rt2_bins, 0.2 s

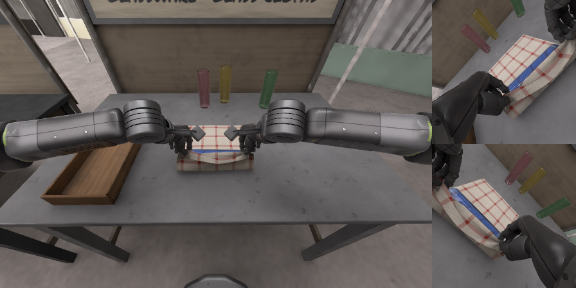R 506 -99 87, -1 0 -100, 98 21 -1, 0, tips 17 48 120, 22 58 125, 4 54 123, -13 52 121, -27 54 109. L 505 104 86, -1 1 -100, -98 20 1, 0, tips 19 -49 121, 27 -58 126, 4 -51 124, -12 -49 122, -28 -51 109. Base. Head 0 36. Camera 160 0 471, 71 0 -71, 0 -100 0

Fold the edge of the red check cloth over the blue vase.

0 148 128 129 128 128 128 255 128 128 128 128 128 128 128 128 128 128 128 128 128 128 128 148 128 129 128 127 128 255 128 128 128 128 128 128 128 128 128 128 128 128 128 128 128 128 128 128 128 128
